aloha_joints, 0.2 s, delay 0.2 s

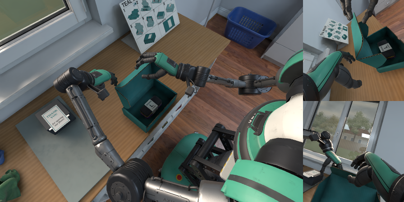R joints 22 19 -42 125 -21 -43 61, 509 43 1063, 66 50 -56, 65 0 76, 30, tips 15 24 124, 21 69 125, 4 69 125, -13 70 122, -28 72 109. L joints 65 28 -39 65 80 -86 -55, 598 160 971, 0 0 -100, -24 97 0, 68, tips 15 -5 125, 24 -88 125, 7 -88 125, -10 -40 66, -21 -39 60. Torso joints 283. Base. Camera 248 317 1545, 27 -37 -89, -77 -64 3
[1.134, 0.493, -0.682, 1.129, 1.402, -1.496, -0.951, 0.71, 0.015, -0.005, 0.125, 0.024, -0.088, 0.125, 0.007, -0.088, 0.125, -0.010, -0.040, 0.066, -0.021, -0.039, 0.060, 0.381, 0.339, -0.725, 2.174, -0.365, -0.749, 1.058, 0.31, 0.015, 0.024, 0.124, 0.021, 0.069, 0.125, 0.004, 0.069, 0.125, -0.013, 0.070, 0.122, -0.028, 0.072, 0.109, 0.283, 0.000, 0.000, 0.000]

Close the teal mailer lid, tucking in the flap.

[1.181, 0.326, -0.738, 1.072, 1.359, -1.483, -0.943, 0.71, 0.015, -0.005, 0.125, 0.024, -0.089, 0.125, 0.006, -0.089, 0.125, -0.010, -0.040, 0.066, -0.021, -0.039, 0.060, 0.363, 0.335, -0.718, 2.136, -0.388, -0.701, 1.073, 0.31, 0.015, 0.024, 0.124, 0.021, 0.068, 0.125, 0.004, 0.069, 0.125, -0.013, 0.069, 0.122, -0.027, 0.072, 0.109, 0.283, 0.000, 0.000, 0.000]
